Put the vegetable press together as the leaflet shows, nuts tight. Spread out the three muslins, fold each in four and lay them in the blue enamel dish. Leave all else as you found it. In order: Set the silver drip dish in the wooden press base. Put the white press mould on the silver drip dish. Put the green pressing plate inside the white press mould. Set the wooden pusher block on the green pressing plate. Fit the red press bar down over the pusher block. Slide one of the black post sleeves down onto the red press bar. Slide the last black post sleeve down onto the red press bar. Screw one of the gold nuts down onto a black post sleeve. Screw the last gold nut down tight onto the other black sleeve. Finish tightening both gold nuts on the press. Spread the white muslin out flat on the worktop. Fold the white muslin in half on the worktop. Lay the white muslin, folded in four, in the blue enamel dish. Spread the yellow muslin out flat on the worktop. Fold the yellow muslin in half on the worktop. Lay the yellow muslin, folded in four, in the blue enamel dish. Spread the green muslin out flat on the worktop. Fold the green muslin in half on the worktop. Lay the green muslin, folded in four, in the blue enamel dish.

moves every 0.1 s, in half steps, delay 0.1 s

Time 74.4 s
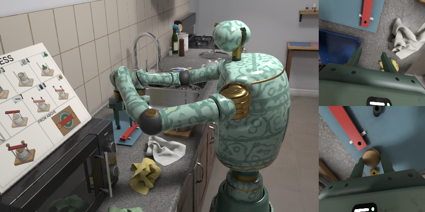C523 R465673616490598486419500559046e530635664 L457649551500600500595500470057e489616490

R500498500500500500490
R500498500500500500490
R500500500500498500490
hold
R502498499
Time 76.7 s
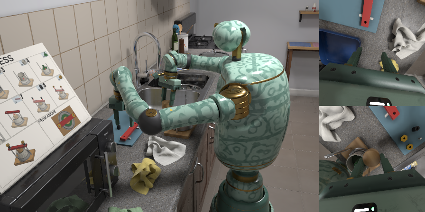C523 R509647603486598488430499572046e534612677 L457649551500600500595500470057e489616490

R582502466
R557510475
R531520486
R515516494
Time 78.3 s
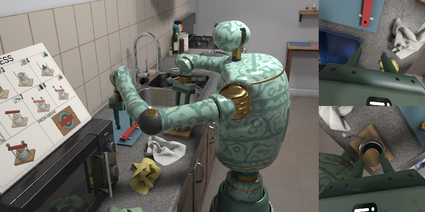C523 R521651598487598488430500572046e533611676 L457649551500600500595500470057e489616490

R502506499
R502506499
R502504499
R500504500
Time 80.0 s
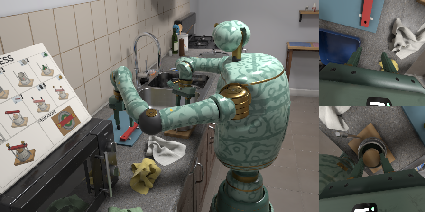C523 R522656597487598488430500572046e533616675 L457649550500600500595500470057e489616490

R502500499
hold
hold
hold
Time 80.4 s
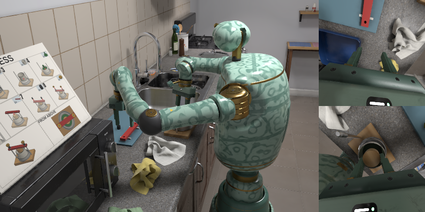C523 R522656597487598488430500572046e533616675 L457649550500600500595500470057e489616490

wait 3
R500502500
hold
R500504500
R500506500
hold
R500508500
hold
R500510500
R500512500
hold
R500500500
hold
hold
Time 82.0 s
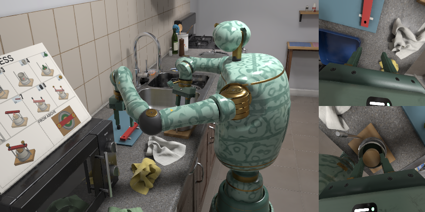C523 R521656597487598488430500572046e533616676 L457649551500600500595500470057e489616490

hold
hold
hold
R502500499500500500516
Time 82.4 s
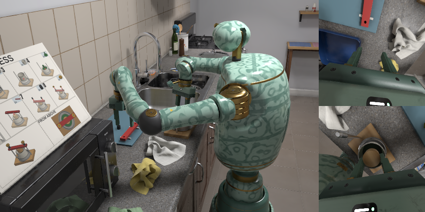C523 R521656597487598488430500572046e533616675 L457649550500600500595500470057e489616490

hold
hold
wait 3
R502492499
R502482499
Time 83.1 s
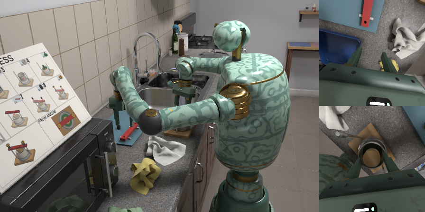C523 R522656597487598488430500572062e533616675 L457649550500600500595500470057e489616490

R500472500
R500466500
R500470500
R500478500
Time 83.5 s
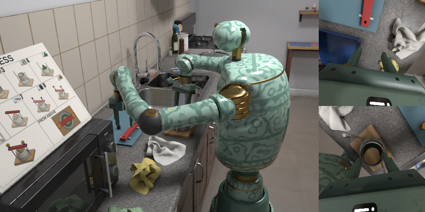C523 R522651597487598488430500572062e532611675 L457649550500600500595500470057e489616490

R500488500
hold
hold
R483496506
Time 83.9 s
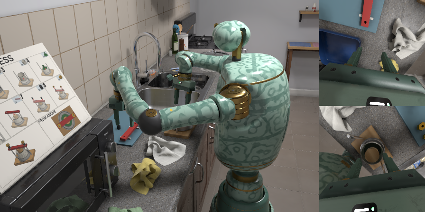C523 R521648597487598488430500572062e532608675 L457649550500600500595500470057e489616490

R462494514
R442490523e506514509
R426490534e509516510
R424492541501506498500e506512509
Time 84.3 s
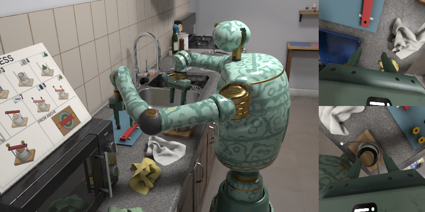C523 R514647600487598488430500572062e533609677 L457649551500600500595500470057e489616490

R428494548503514497493e506506507
R439498559505522497500
R450500571505528495495
R459500581506530492500
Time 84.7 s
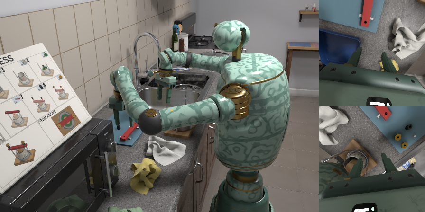C523 R499645610489599491437500578055e535611679 L457649550500600500595500470057e489616490

R466500585506530492497
R471500588505528495500
R476502589505526495497
R480506590505522495500e524506523
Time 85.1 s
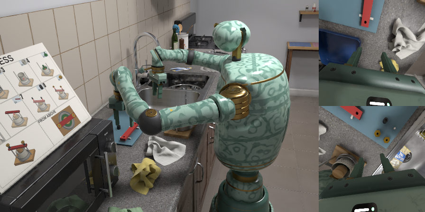C523 R491646628494600496455501589047e540608684 L457649550500600500595500470057e489616490

R484508591503522495497
R491512591502520493500
R497512590502518493500
R500510572503516495500
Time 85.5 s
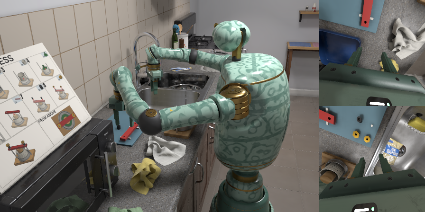C523 R487648647498600499470501595041e546609689 L457649551500600500595500470057e489616490

R501506551503512497500
R501504527502506499500
hold
hold
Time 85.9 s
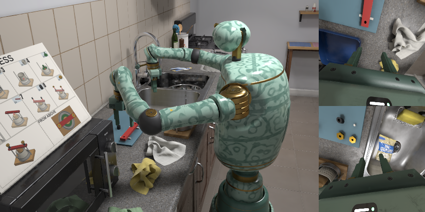C523 R487649659501600500479500598041e550610692 L457649551500600500595500470057e489616490

hold
R502498499
L503500503
L505504519
L508508539
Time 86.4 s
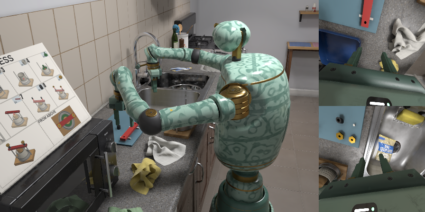C523 R487650659500600500479500598041e550610692 L457649551500600500595500470057e489616490

L510516563
L511524582
L509530589
L507534589500500500497e498530581
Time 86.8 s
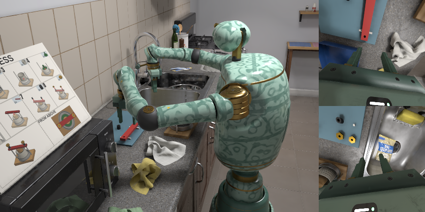C523 R487650659500600500479500598041e550610692 L459654565500600500595500470057e487617500

L502540586
L497544582502500501496
L492538564
L493530543
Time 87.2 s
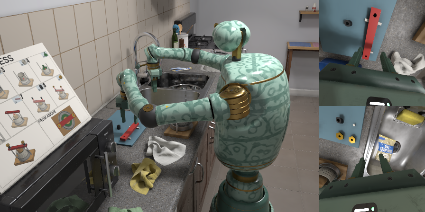C523 R487650659500600500479500598041e550610692 L459662583501600500595499470052e488623518

L495516522
hold
hold
hold
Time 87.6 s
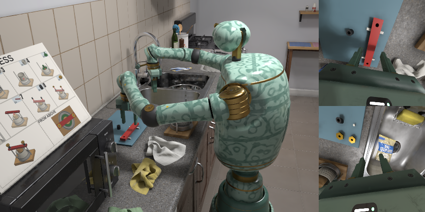C523 R487649659500600500479500598041e550610692 L458665587500600500595500470052e489626524

hold
L500508500
L499520498500502500494
L499532498
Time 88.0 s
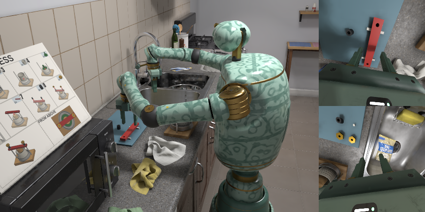C523 R487650659500600500479500598041e550610692 L458667587500600500595500470052e489626524

L499540496500502500496
L499536496
L501526498
L501512498
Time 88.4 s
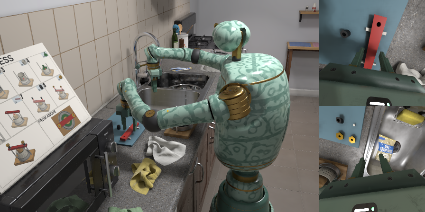C523 R487650659500600500479500598041e550610692 L458674587500600500595500469044e490631524

hold
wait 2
L500498500500500500460
L500498500500500500460
L502498501500500500460
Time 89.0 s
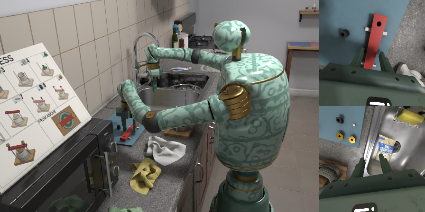C523 R487650659500600500479500598041e550610692 L458675587500600500595500469044e491632523

L502500499500500500490
L502500499500500500490
L500500500500500500490
hold
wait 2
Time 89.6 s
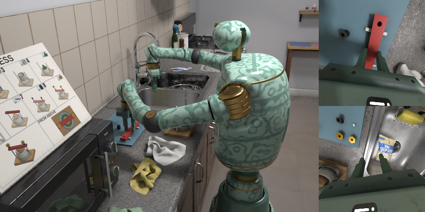C523 R487650659500600500479500598041e550610692 L458675587500600500595500469027e491632524

L502482499
L504460499
L508436498
L515422500498502501500
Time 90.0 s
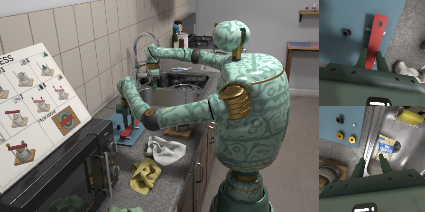C523 R487650659500600500479500598041e550610692 L458668587500600500595500469027e489627523

L529420507498504501500
L541426514500504500500
L551436520500504500500
L558442524499504498500
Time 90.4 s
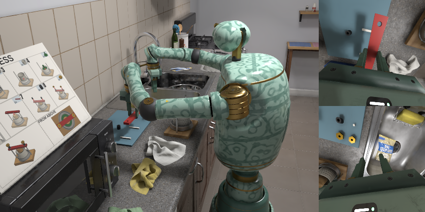C523 R487650659500600500479500598041e550610692 L465654589499600500594501467027e488618523

L565448526499504498500e502460514
L569452527500504500500
L572458529500504500500
L574464528499504498500
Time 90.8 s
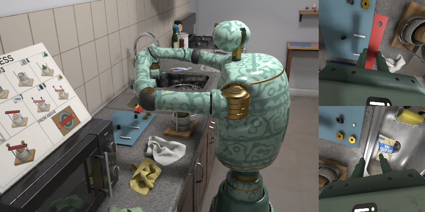C523 R487650659500600500479500598041e550610692 L480642595499600499593501464027e488607526

L576470530
L578476531
L579480527502500499500e510480530
L582484520
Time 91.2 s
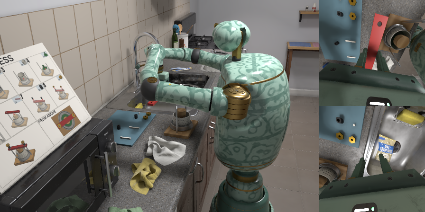C523 R487650659500600500479500598041e550610692 L494638601500600499593500462027e490601531

L584488507
L580494491
L566498483
L547502482
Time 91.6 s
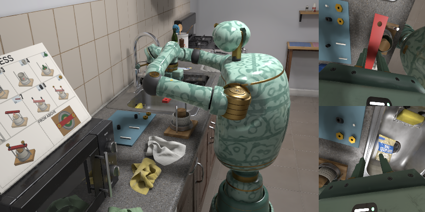C523 R487649659500600500479500598041e550610692 L511636601499600500593501463027e491596534

L524502490
hold
hold
hold
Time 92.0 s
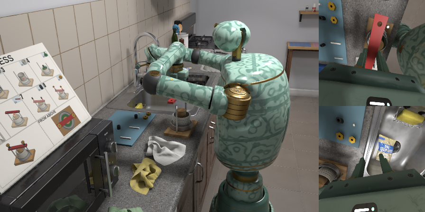C523 R487650659500600500479500598041e550610692 L516636600500600500593500463027e491595533

L505500497
L509500496
L513502495
L516504492e498508499
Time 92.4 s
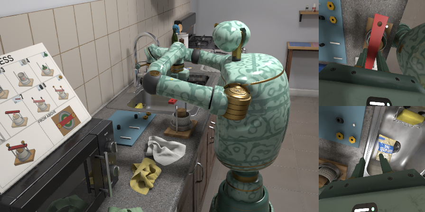C523 R487650659500600500479500598041e550610692 L517636599500600500593500463027e491595533

L518504491
L518502491
L515500494
L513502495
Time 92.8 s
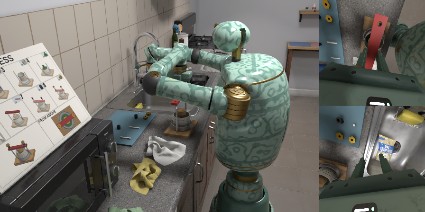C523 R487649659500600500479500598041e550610692 L520637597500600500593500462027e491596533

hold
hold
hold
hold
hold
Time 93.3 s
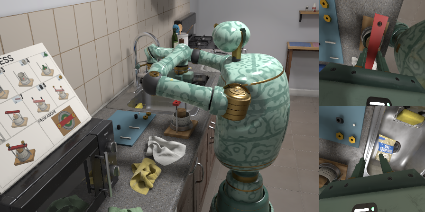C523 R487650659500600500479500598041e550610692 L521638597500600500593500462027e491595533

hold
L500500500
L502502499
L502502499
L502502499
L502502499
L502502499
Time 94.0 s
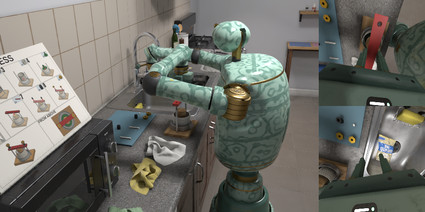C523 R487650659500600500479500598041e550610692 L521638597500600500593500463027e491596533

L500502500
L500504500
hold
L501504498
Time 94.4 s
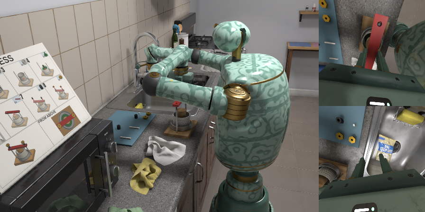C523 R487650659500600500479500598041e550610692 L521639597500600500593500463027e491597533

L501504498
L502506499
L502508499
L502508499
